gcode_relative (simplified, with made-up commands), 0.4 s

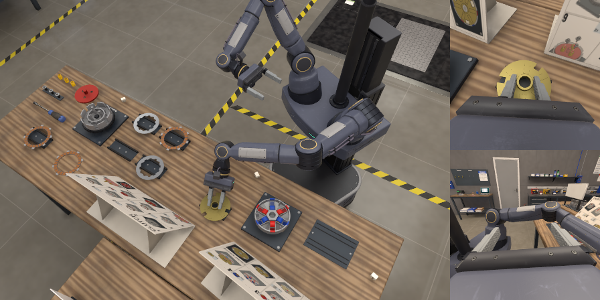R 344 -60 283, -31 95 -7, 94 32 9, 110. L 739 130 33, 56 46 -69, 63 -77 0, 35. Base. Camera 946 697 1329, -24 -49 -84, -84 53 -7

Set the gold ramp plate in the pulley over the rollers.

T1 G91 G1 X-0.1 Y-0.1 Z0.0
T2 G91 G1 X-18.6 Y20.3 Z44.1 A-0.2 B-0.1 C-6.6 S26.0
